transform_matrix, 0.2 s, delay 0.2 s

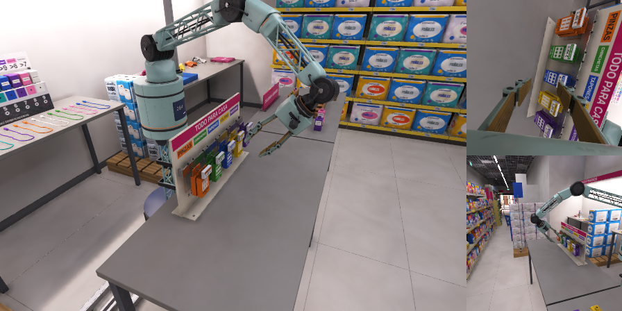R 756 -354 1066, -68 -6 -73, -72 -9 69, 75. Base. Camera 1068 -1280 1574, -36 79 -50, 91 41 -1
matrix: 0.107 -0.722 -0.684 0.756 -0.994 -0.089 -0.061 -0.354 -0.017 0.686 -0.727 1.066; gripper: 0.075
base: 0.000 0.000 0.000

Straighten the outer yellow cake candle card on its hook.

matrix: 0.418 -0.509 -0.753 0.734 -0.796 -0.604 -0.034 -0.312 -0.437 0.613 -0.658 1.037
